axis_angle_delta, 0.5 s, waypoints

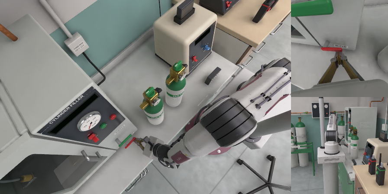R 309 572 48, 74 30 -60, 37 -93 0, 0. Camera 128 520 904, 35 -18 -92, -69 -72 -12

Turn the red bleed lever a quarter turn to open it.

position: 0.8 2.0 5.5; gripper: 0.0
